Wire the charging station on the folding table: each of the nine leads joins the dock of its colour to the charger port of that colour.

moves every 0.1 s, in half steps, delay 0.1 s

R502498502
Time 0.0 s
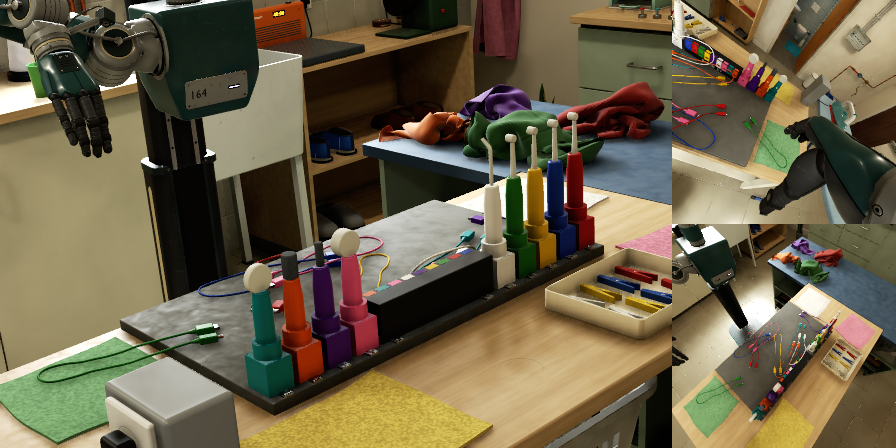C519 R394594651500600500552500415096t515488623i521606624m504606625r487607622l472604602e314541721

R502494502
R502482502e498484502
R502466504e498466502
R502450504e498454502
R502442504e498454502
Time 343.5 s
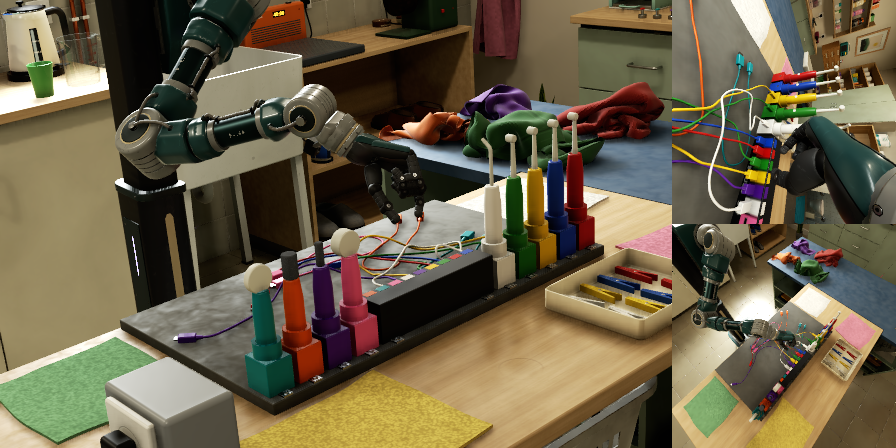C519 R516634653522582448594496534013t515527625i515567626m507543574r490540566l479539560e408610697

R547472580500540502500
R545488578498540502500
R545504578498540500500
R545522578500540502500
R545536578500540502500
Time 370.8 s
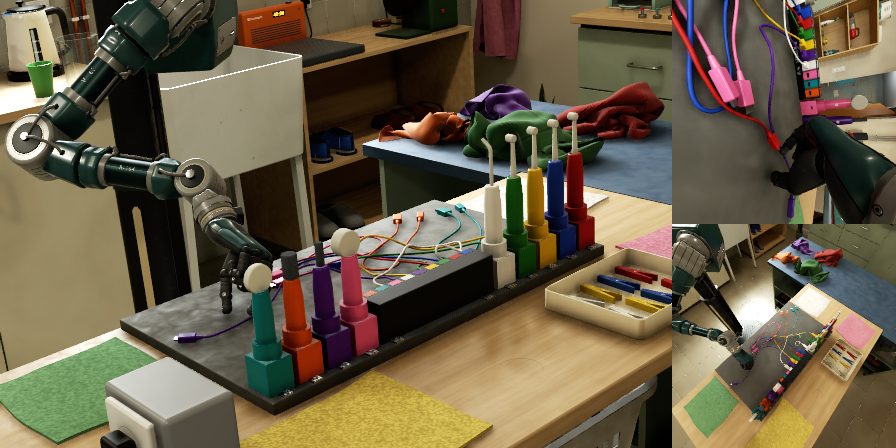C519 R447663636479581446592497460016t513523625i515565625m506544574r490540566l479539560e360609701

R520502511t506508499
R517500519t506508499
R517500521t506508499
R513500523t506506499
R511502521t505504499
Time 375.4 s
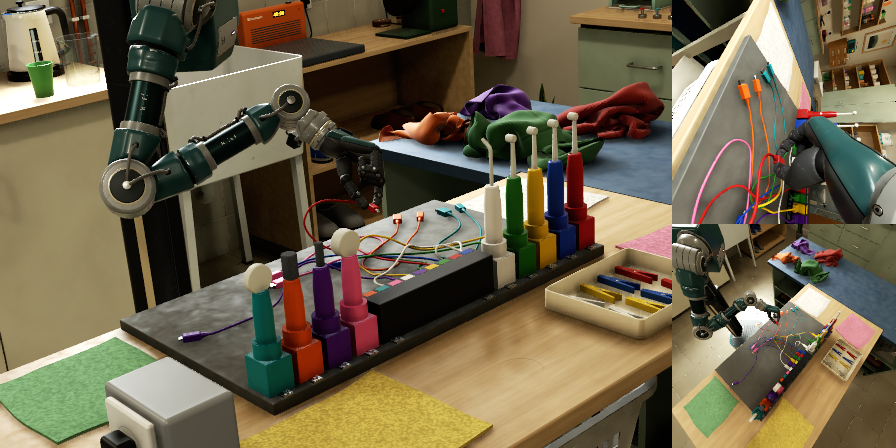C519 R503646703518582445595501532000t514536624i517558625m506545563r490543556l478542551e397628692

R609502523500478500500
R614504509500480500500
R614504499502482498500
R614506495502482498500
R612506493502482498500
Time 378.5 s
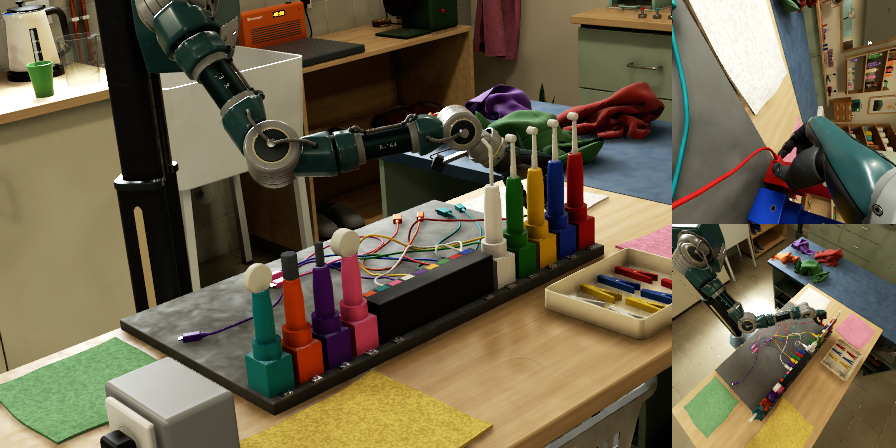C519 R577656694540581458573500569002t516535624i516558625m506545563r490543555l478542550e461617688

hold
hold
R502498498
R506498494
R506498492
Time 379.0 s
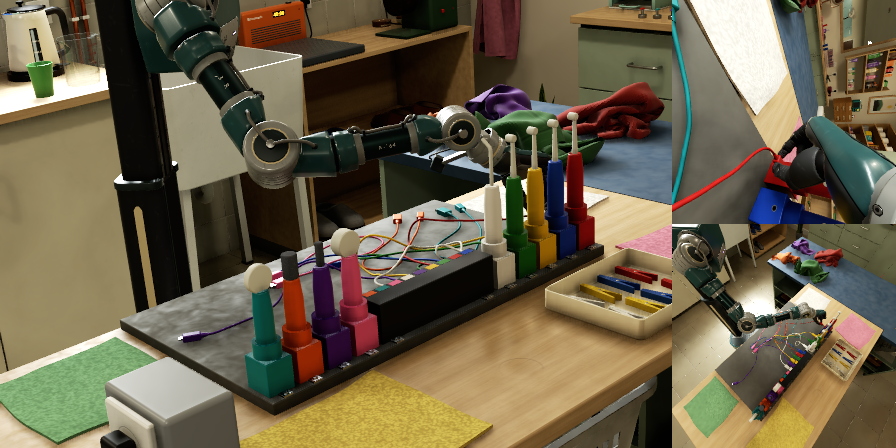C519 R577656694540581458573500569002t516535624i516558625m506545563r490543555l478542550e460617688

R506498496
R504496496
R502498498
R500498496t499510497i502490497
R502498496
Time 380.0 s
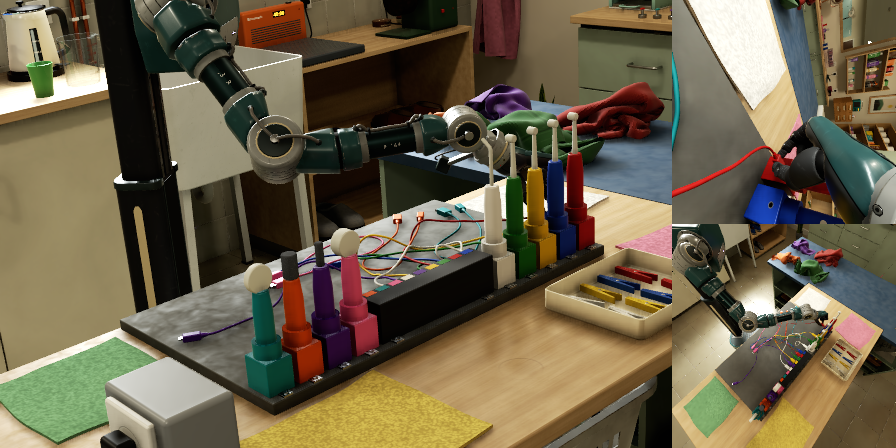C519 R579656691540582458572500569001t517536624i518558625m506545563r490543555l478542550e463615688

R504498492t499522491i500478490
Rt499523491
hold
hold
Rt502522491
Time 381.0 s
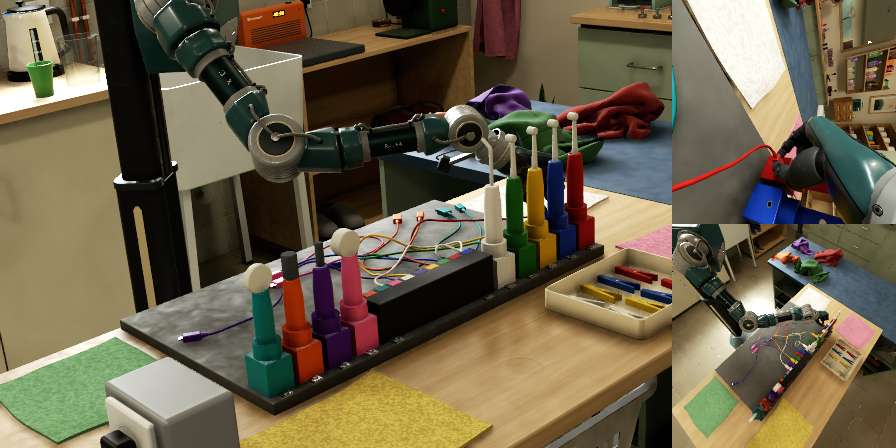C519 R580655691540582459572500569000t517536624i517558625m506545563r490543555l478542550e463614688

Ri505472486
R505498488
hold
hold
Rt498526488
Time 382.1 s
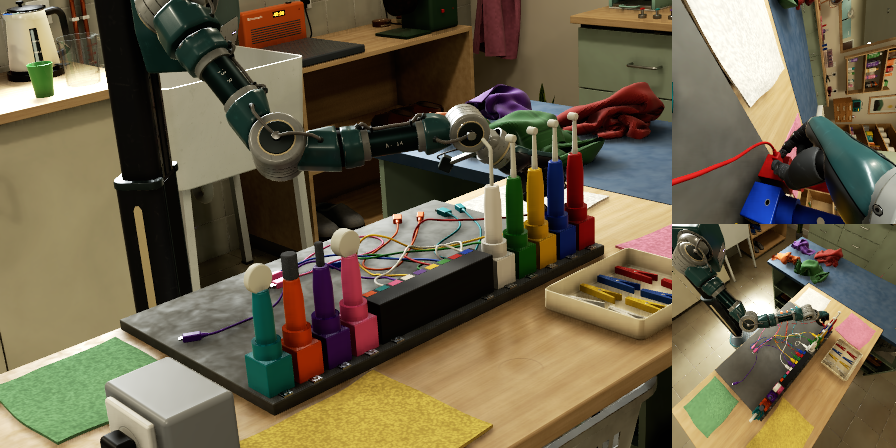C519 R580655690540582459572499569000t520537623i516558625m506545563r490543555l478542550e464614687

R505500482
hold
hold
R505502482t496528487i507467483
Rt496529486i507466481
R505504482t500531484
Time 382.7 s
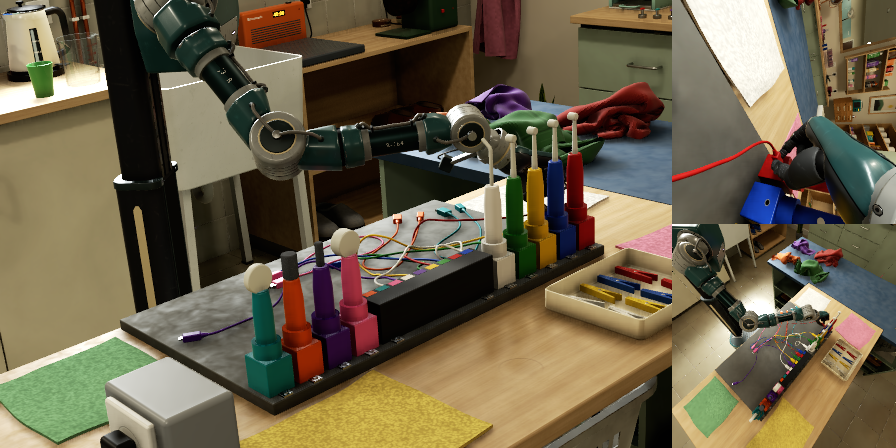C519 R580655690540582459572499569000t520537623i516558625m506545563r490543555l478542550e464613687

hold
R505502484
hold
hold
R501498486
hold
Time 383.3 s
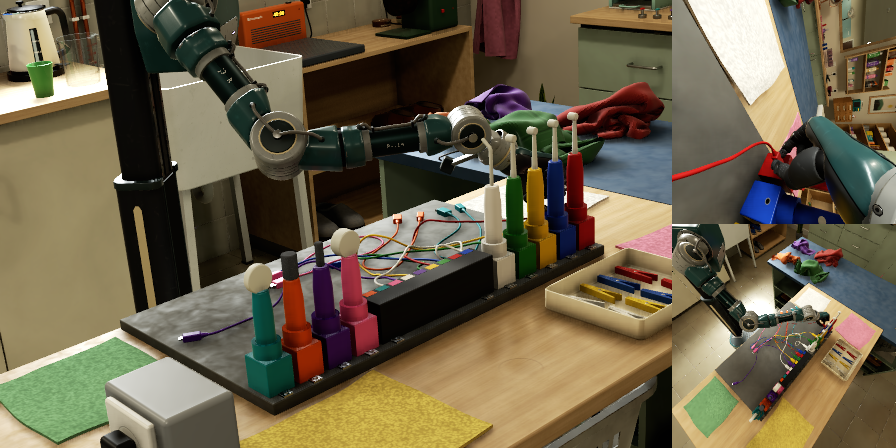C519 R581656689540582459572499569000t520538623i516558625m506545563r490543555l478542550e464613687

hold
hold
R498500494
R494500500t500524489i505473487
R494498500t500508497i502490497
R494498500t501500500i500501500
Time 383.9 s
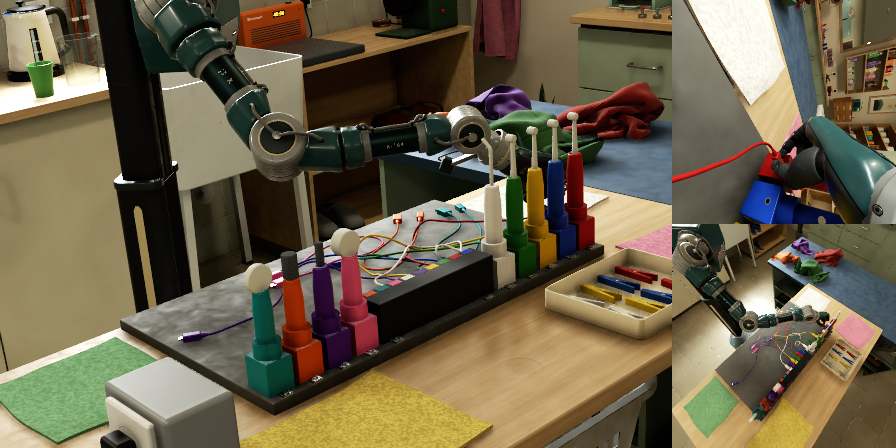C519 R581656689540582459572499569000t519537623i516558625m506545563r490543555l478542550e464614687

Rt501499500i500501500
Rt500498500i499501500
Rt500498500i500501500
Rt500496500i500502499
hold
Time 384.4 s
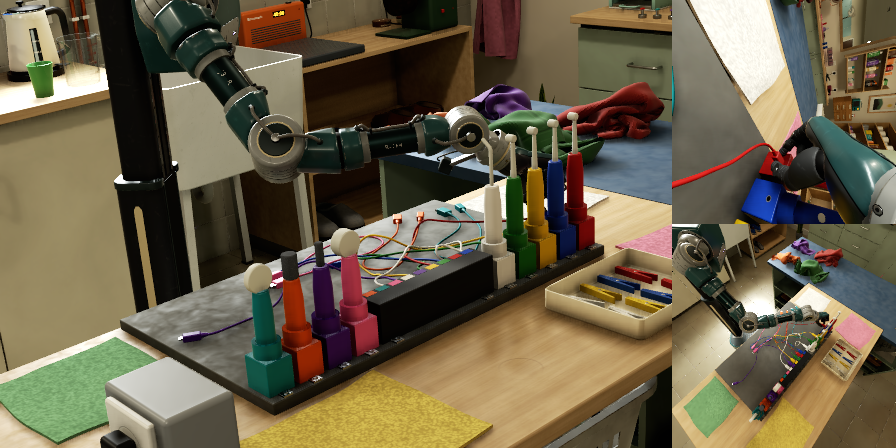C519 R580655689540581458573500569004t520535623i516562626m506545563r490543555l478542550e463614687

hold
hold
Rt499499500m500500502r500499502l500500502
Rt497498501m500499506r500498506l500499503
Rt496498501i499500500m500499504r500498504l501498506
Rm500499507r500498506l501499503
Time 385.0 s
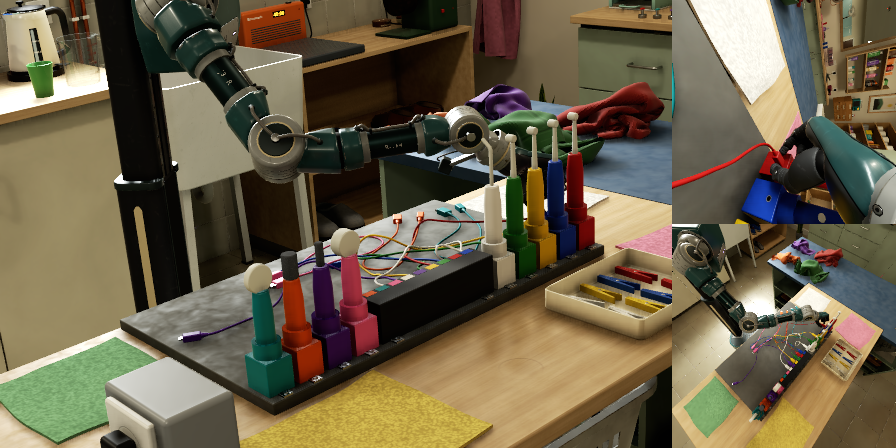C519 R580656689540581458573500569008t519531624i516564625m506545565r490542558l478541552e463614687

Rt498499500m500501504r500499505l501498504
Rm500501504r500499505l501498503
R494486508m500500502r500500502l501499503
R487466515m500500502r500500502e494504500
R465446516500494500500i500501500r500500501
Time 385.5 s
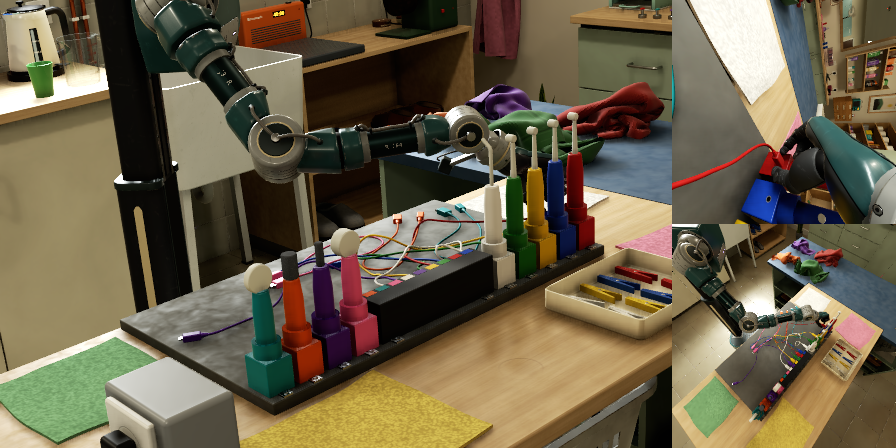C519 R580655689540581458573500569010t515529624i515564625m507544572r490540565l479538558e463614687

R439438511500486500500m500500502l500500501
R412440498500476500500
R396446487500468500500
R387450481500464502500i500499500
R387452479500464502500
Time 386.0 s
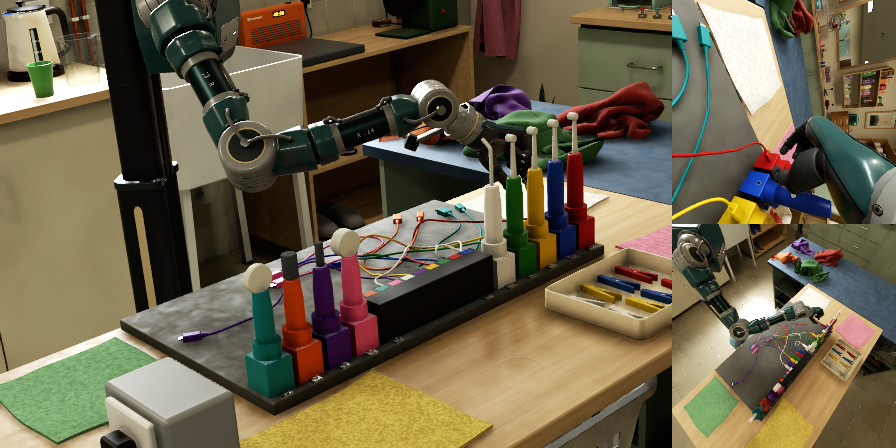C519 R564641691546581464562499579010t515529624i515565625m507544574r490540566l479539559e449613675

R385454479500462502500
R385458479500462502500e405446438
R383468479502460502500e402444446
R381484479502460502500e400440456
R379504479500460502500e399440466
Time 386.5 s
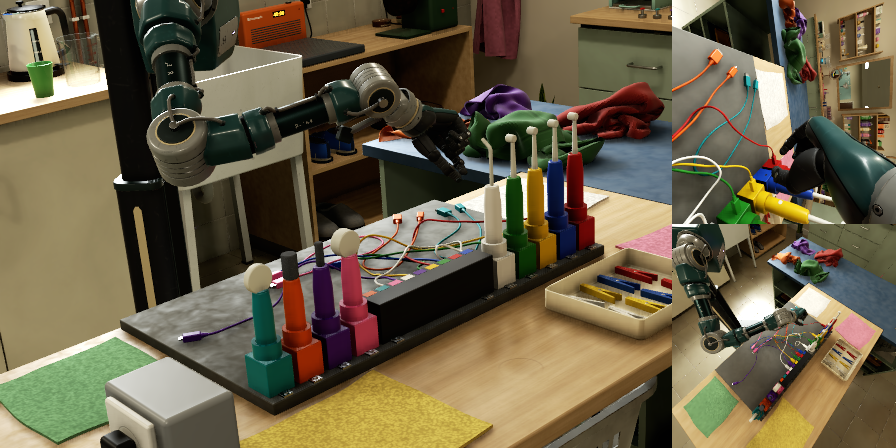C519 R536631686555581480534500594010t515529624i515565625m507544574r490540566l479539559e425601658

R383522479500460502500
R387536479500462502500
R389546477500462502500
R391552479500464500500
R391556479500464500500
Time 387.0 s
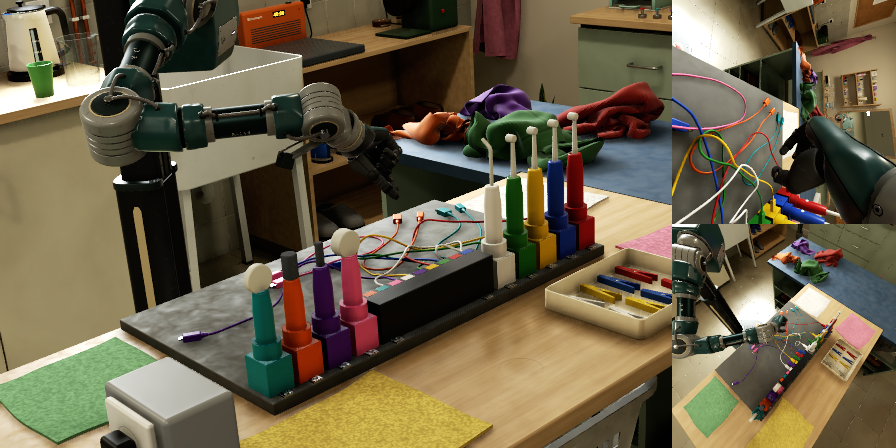C519 R508636681558582499501500600010t515529624i515565625m507544574r490540566l479539559e402590654

R397556479500466502500
R407556482500468502500
R429554487500476502500
R452552492500484502500
R476538495500492502500
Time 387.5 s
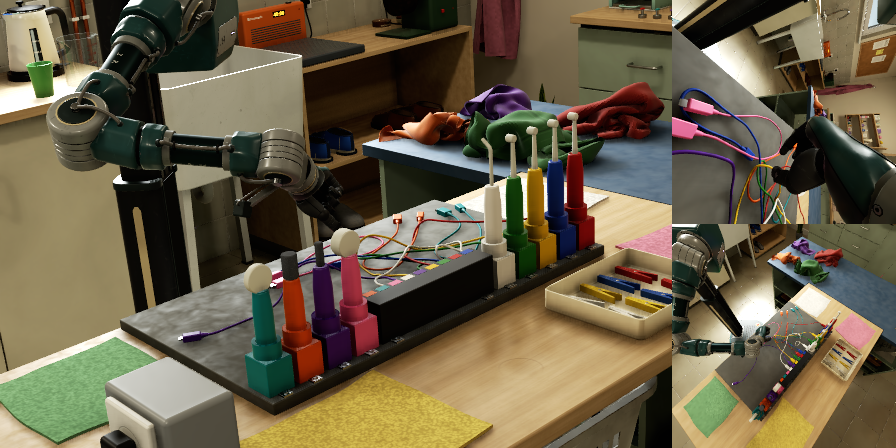C519 R484650677556581515474500596010t515529624i515565625m507544574r490540566l479539559e389593659

R490520500
hold
hold
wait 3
R500498500
hold
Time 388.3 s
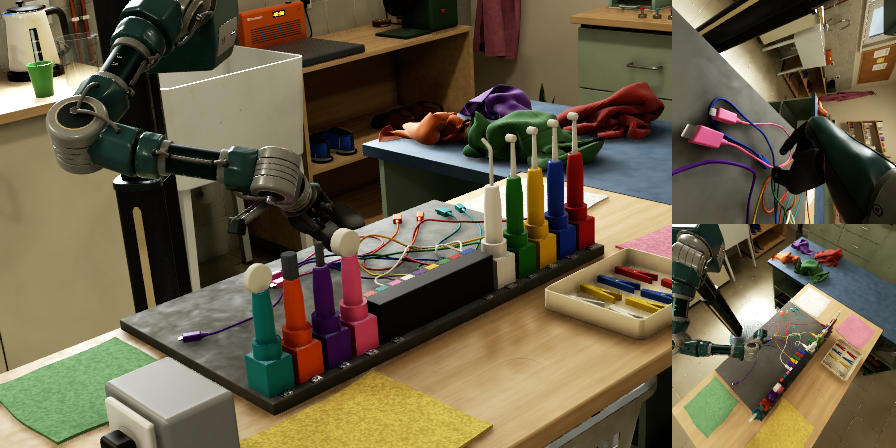C519 R481655676555582517470499595010t515529624i515565625m507544574r490540566l479539559e389594660

hold
hold
R498504504502500500500
R498508508506500500500t500507498i501493498m500500499r500500499l500501499
R492510508t500501500i500499500m499500500r500501500l500501500
R488510505t500503501i500497501r500501500
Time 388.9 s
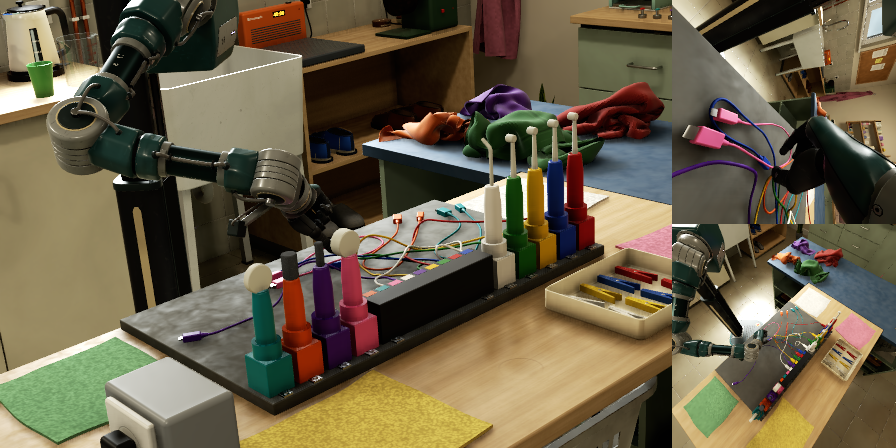C519 R481655676554582519470498595008t515531624i515563625m507544574r490540566l479539559e389595661

R486512505r500500501l500500501
R490512506t500503500i500496500
R494512504t500504499i500495499r500499500
R498512502t501513496i502486496m500500498r500500497l501500498
R500510502t500501500i500499500m500499500r500500499l501500500e504498496
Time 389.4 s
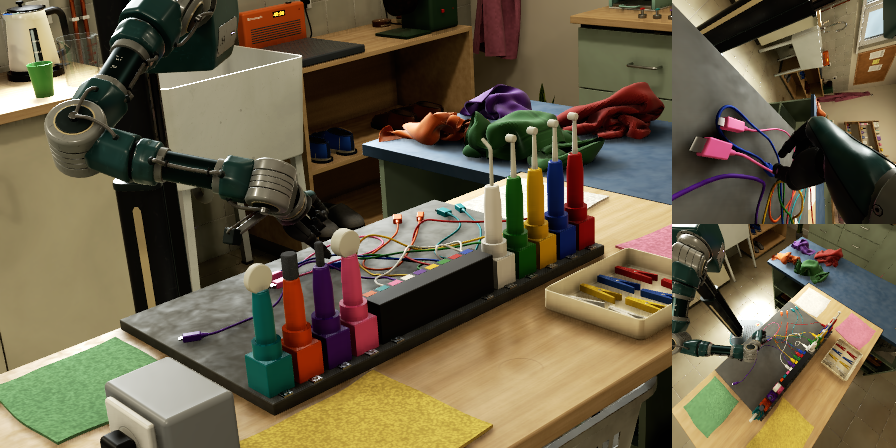C519 R479658677555581520470497595002t515535624i516558625m506544574r490540567l478539560e387596662

R500510500
R500508498m500500501r500500501l500500501
R502508496t500496501i500505501
R502510496t500495500i499505500
R502510496t500497500
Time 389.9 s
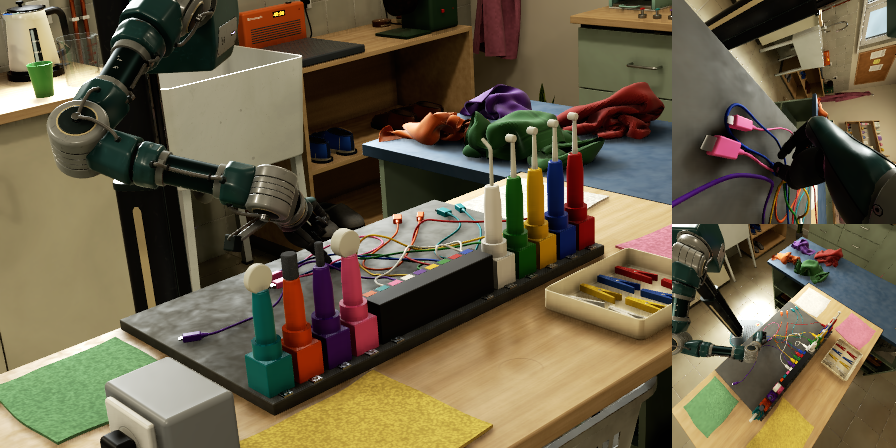C519 R479661677555581520470497595000t515536624i516557625m506544574r490540566l479539560e388596662

R500510496t500494500i499506500
R500510496t500496500i499503500
R500510498t501494500i500504500
R500508502t501494501
Rt502493501
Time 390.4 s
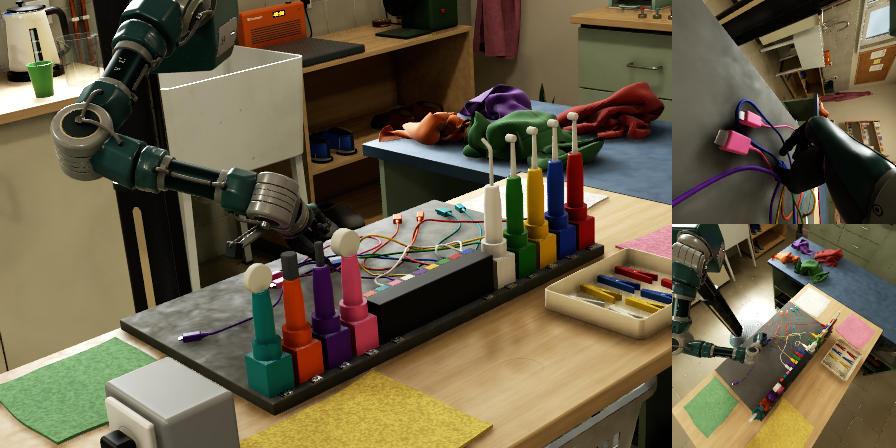C519 R479663675555581520470497595006t514532623i515563625m506544574r490540566l479539560e389598662

Rt502492502
R502506500500500502500i499503501
Rt503492502
hold
R504506500t503495502i500502501
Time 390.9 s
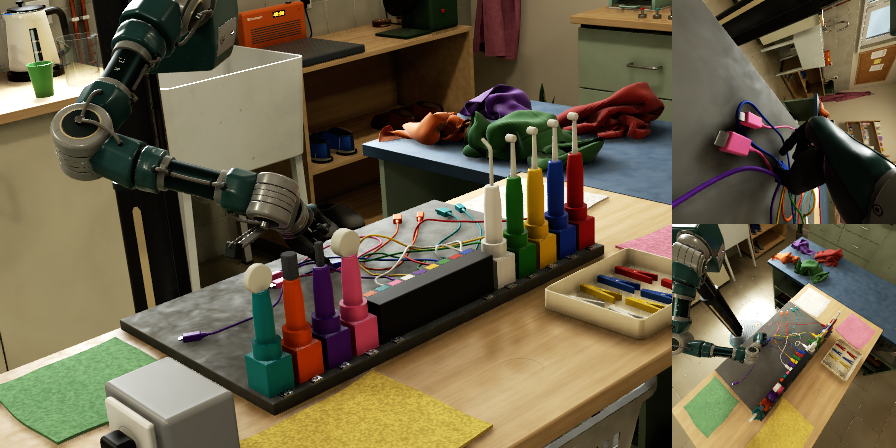C519 R479663675554582520470497595008t513531623i515564625m506544574r490540566l479539560e390598662

R510504500500498500500t503494502
R514502501
R518502501500496502500t502492502i499501500
R518502501t499500501i500493499
R514504501500498500500t498501501
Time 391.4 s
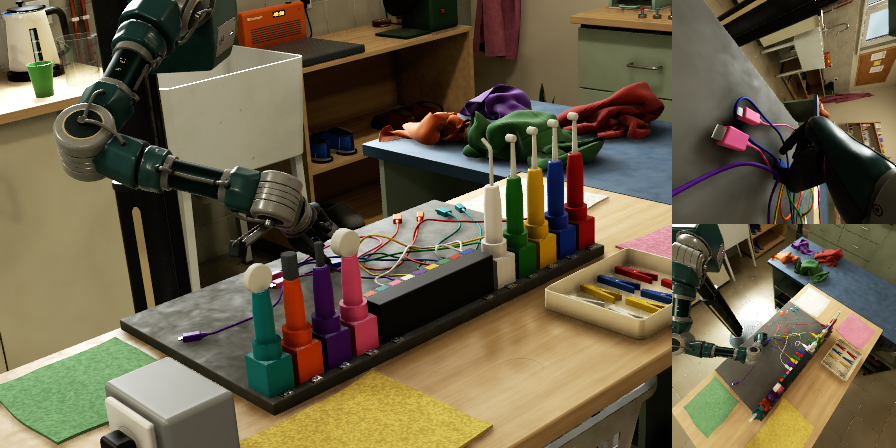C519 R480663675554582520469497595006t518533623i515565626m506544574r490540566l479539560e391598661

Rt496500501i501494500
R508504502t497496501i500499500
Rt499505498i502490497m500500499r500500499l500500499
Rt500514495i503482493m500500497r500500497l500500497
Rt501520492i504477490
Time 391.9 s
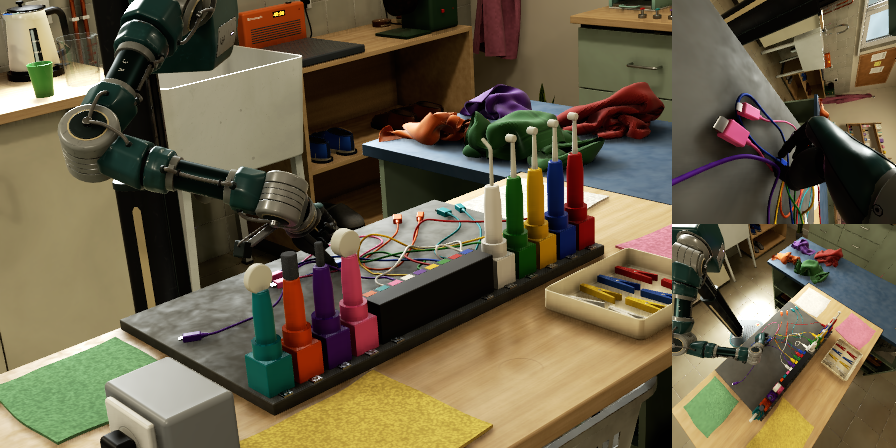C519 R482663675554582521468497595000t517537623i516558625m506544573r490540565l479539559e393598661

Rm500500497r500500497l501501497
Rm500500497r500500497l501501498
Rt501518493i503480491m500500497l501501498
Rm500500497r500500497l500500498
Rm500500497l500500498
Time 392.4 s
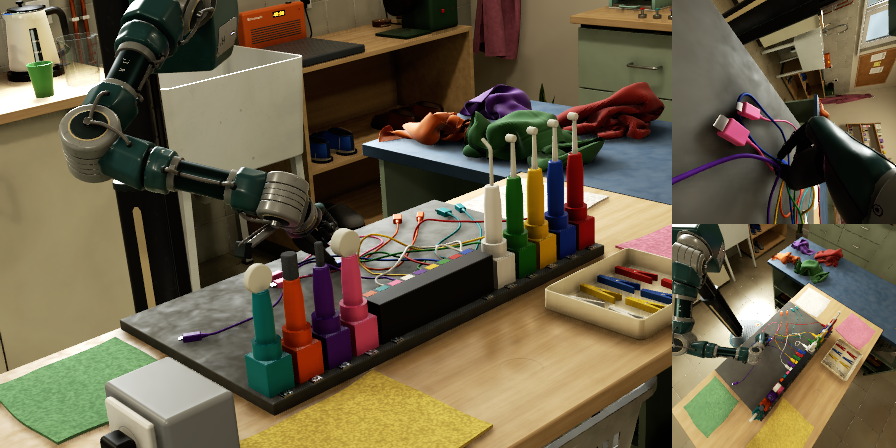C519 R482663675554582521468497595000t516538623i516556625m506544569r490540561l479540555e393598661

Rm500500497r500501497l500500498
Rr500500498
Rt501512496i503487495m500500501r500500501l500500501
Rt500501500i501499499m500498504r500498503l500500503
Rt499493501i499507500m500498505r500500505l500499503
Rt499490502i498511502m500498504r500500504
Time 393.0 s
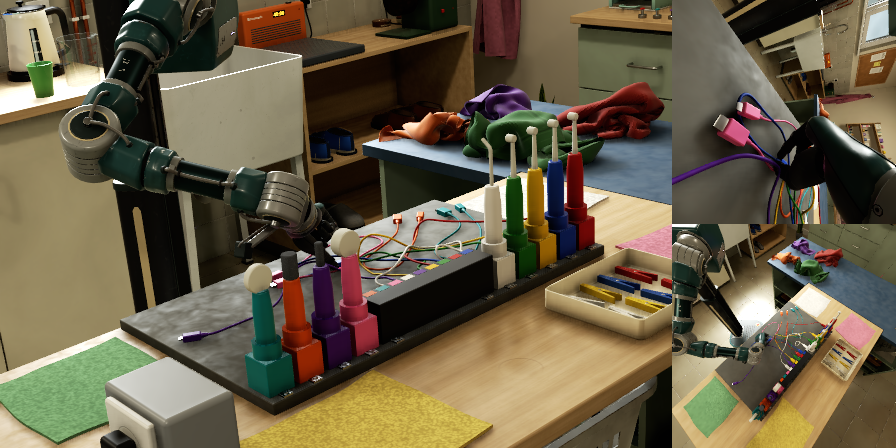C519 R482663675554582521468497595000t516539623i518555624m506544567r491540560l479540554e393598661

Rt499489502i497511502m500500502l500500502
Rt500490502i499504501m500500502r500500502l500500502
Rr500500502
Rt501494501i500499500m500501502l500500502
R502500502500494500500r499500502
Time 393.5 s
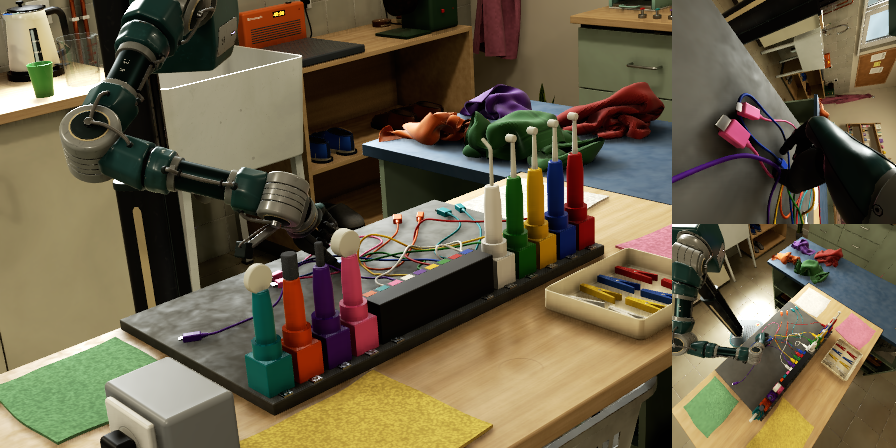C519 R482663675554582521468497595009t514529624i515565626m506542572r491540564l478540557e393598661

R504500500500490500500t502495500l501500502
R508500500500486502500m500501501r500501501
R510502502502484502500
R510502502502484500500t501497501
R508502502502488500500
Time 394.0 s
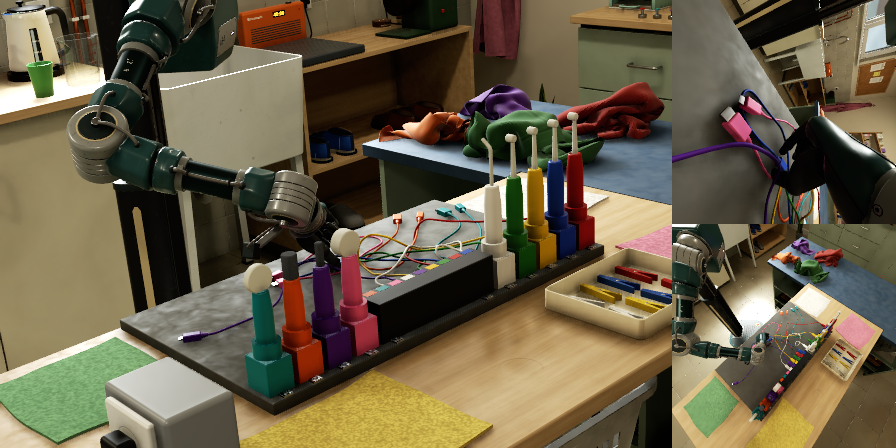C519 R483663675551582526460496592012t515527624i515565626m506543574r490540566l479540560e397599660

R506502502t500499501i500495500
Rt500504500i501493499
Rt499504500i501493499
Rt500505500i501494500
Rt500505500
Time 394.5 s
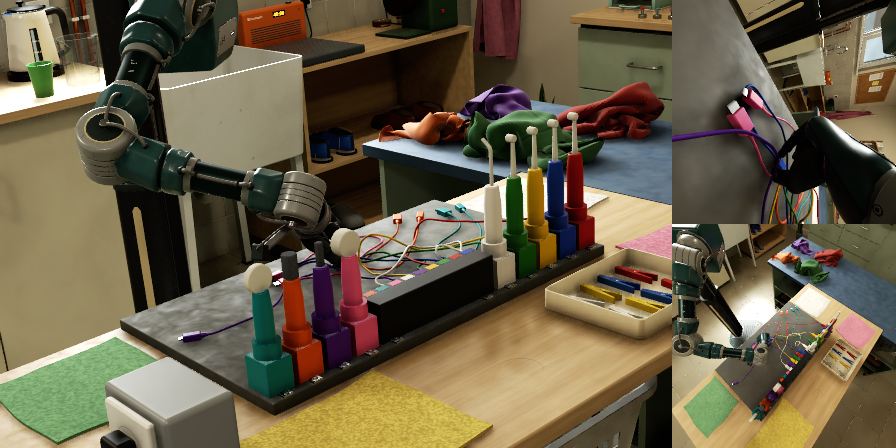C519 R484663675550582529455496589007t515529624i516559625m506544574r490540566l479540560e399599660

Rt500505500i500495500
Rt501505499i501495499
Rt502514496i502486495m500500498r500500498l500500498
Rt503522492i504479490m500500497r500500497
Rt503524491i504477489m500500497l500500497
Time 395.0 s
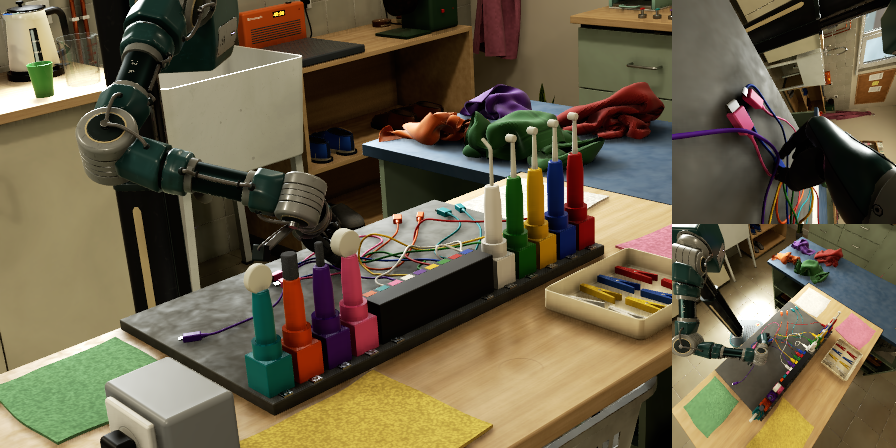C519 R484663675550582529455496589003t514532625i516555626m506544574r490540566l479540559e400599660

Rt503525491i504477490m500500497r500500497
Ri504477490m500500497r500500497l501500498
Rt504524491m500500497l501501498
Rm500500497r500500497l500501498
hold
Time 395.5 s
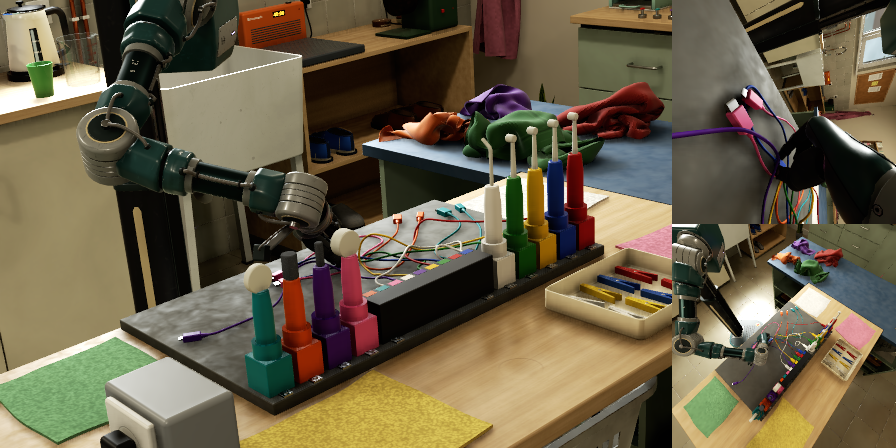C519 R484663675550582529455495589001t512533624i517554626m506544569r491540562l479540556e400600660

Rt505525491i504476489m500500497r499500497l500500498
R486500499
R464496492i504476489m500500497r500501498l500501498
R445478484
R439444479
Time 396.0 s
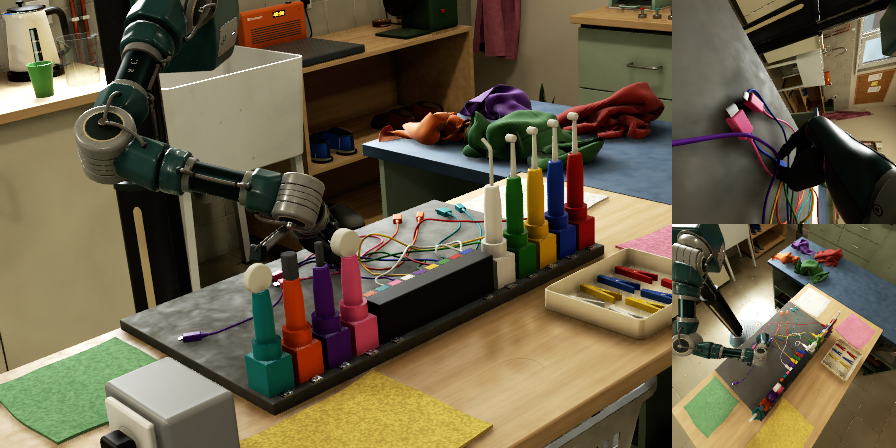C519 R482663675550582529455495589001t512533624i517554626m506544565r490540558l479541553e398598660

R457414486498502500500t505519494i502482493m500501498r500501498l500501498e450442488
R484396503498504500500t506521493i503480491m500501499e464452490
R519408531498514500500t506523492i503478490r499501499l500500499e478474497
R549436560498526500500t506525491i504476489r499502500e490496504
R567466581498538500500e502508504
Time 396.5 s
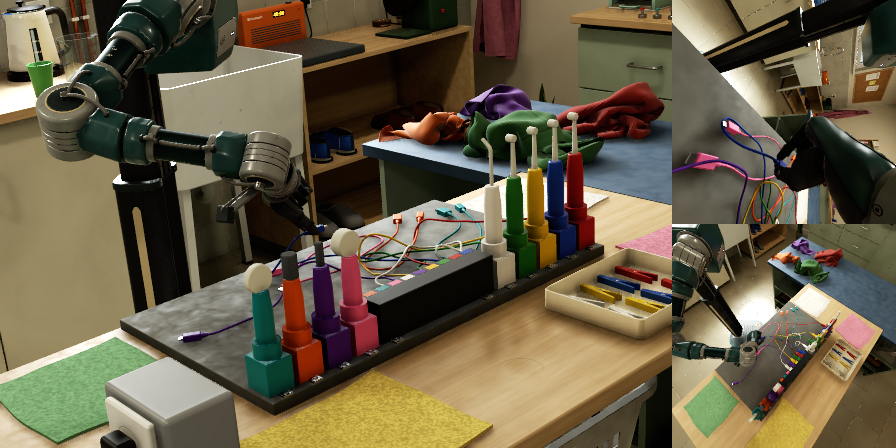C519 R474644673551582526459497591002t511533624i516554626m506545563r490542556l478542551e386587658

R574482587498542498500r500501500e510510500
R576490585498542498500e522504491
R578494582498542498500
R583496572498542498500
R588502558498542496500
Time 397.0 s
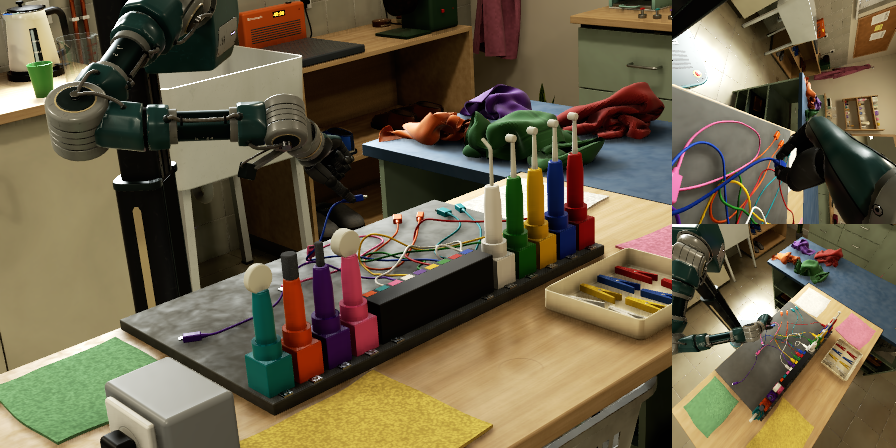C519 R493639692556583505492499600001t511533624i517554626m506545563r490543556l478542551e391587656

R594508538498542496500e570534497
R601514522500542498500e571576521
R610516511500542498500e574598541
R612518503500544498500e578600553
R612520499500544498500t508525491e583592562
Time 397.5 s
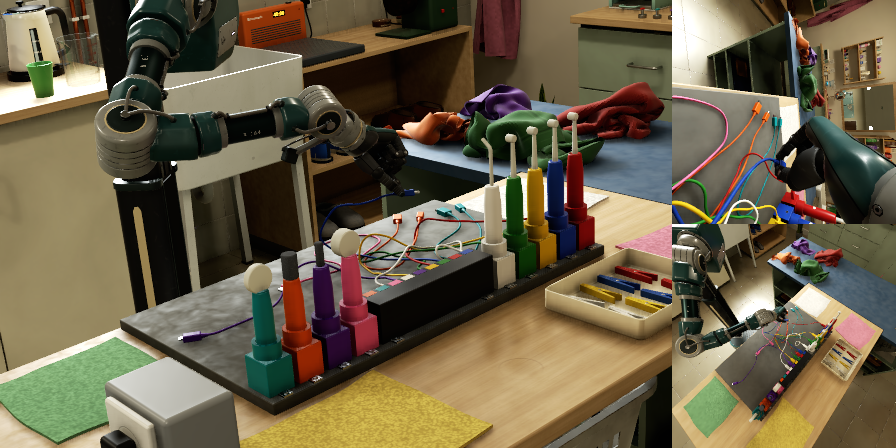C519 R516641699555582484528500596001t511533624i517554626m506545563r490543556l478542551e409599657

R612520497500542498500
R614520497498542498500
R614522495498544498500
R608526495498542498500
R600530492498536498500
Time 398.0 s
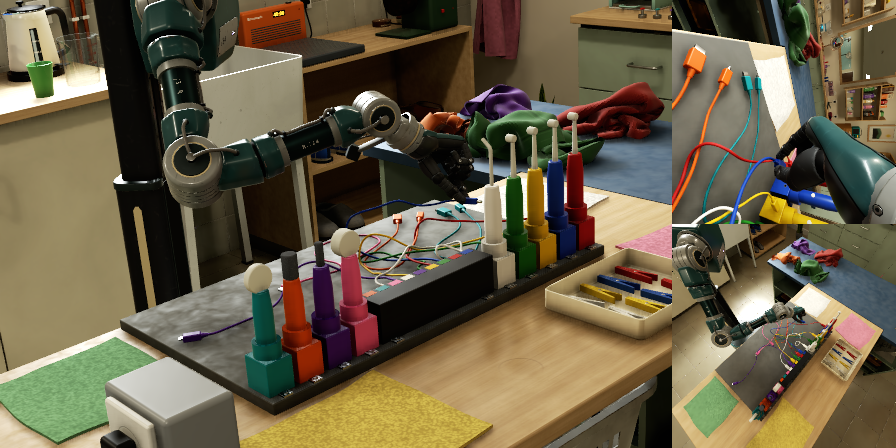C519 R545647697546582465560500580001t511533624i517554626m506545563r490543556l478542551e432618674

R579534489498526500500
R551538486498514500500
R523532487
hold
R500504500t507519494i502483493
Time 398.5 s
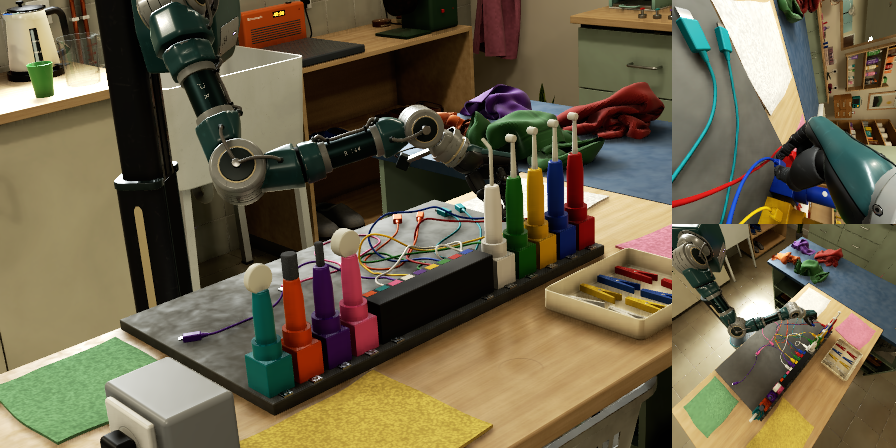C519 R561655694538582457575500567001t511533624i517554626m506545563r490543556l478542551e446622685

Rt507513497i501488496
hold
Rt505513496
Rt502513496i502487495
hold
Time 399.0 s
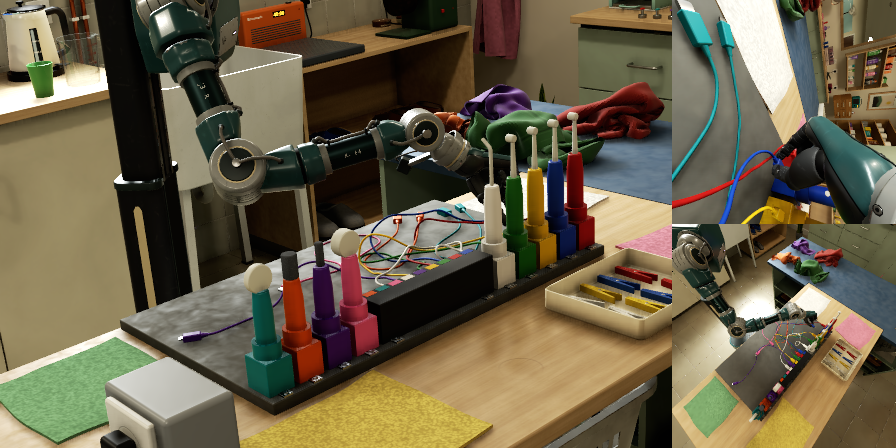C519 R562656693539581456575500567003t516532625i516555626m506545563r490543556l478542551e446622685

R498498504
hold
Rt500513496
hold
hold
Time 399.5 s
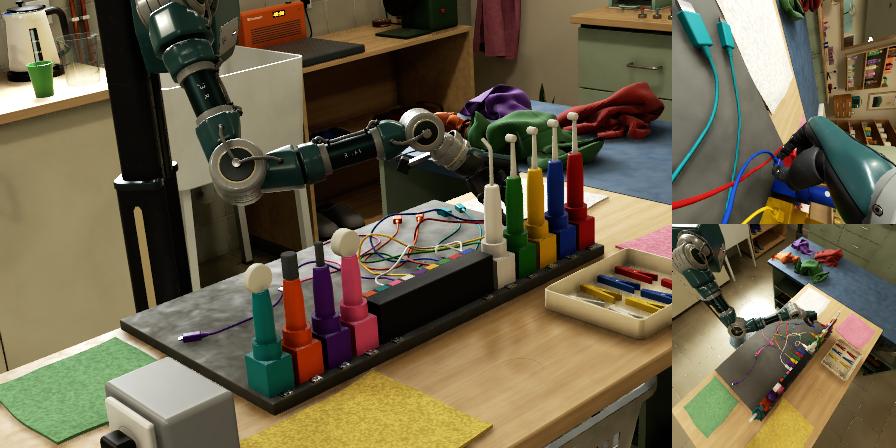C519 R561656693539581456575500567003t515532625i516555626m506545563r490543556l478542551e446623685

hold
hold
R513496487504502502500
R525496473506502504500
R532496465506502504500
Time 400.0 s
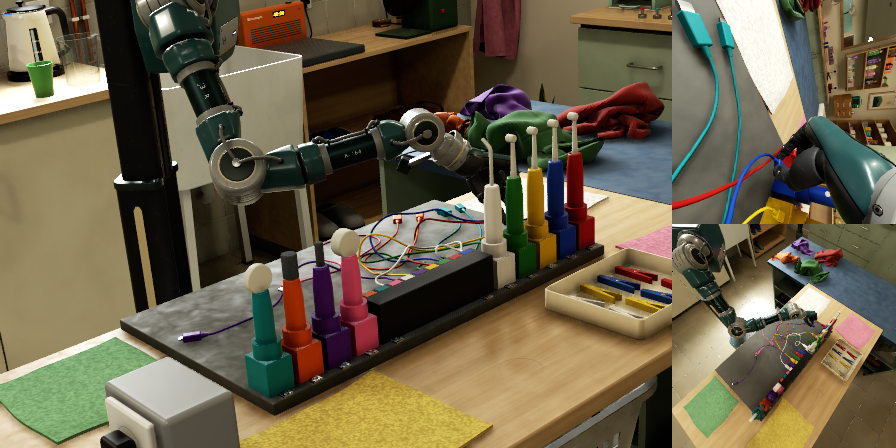C519 R562656693538582457575500566003t513532625i516555626m506545563r490543556l478542551e447622685

R523500473504500502500
R513498485
hold
Rt501514496i502486495
hold
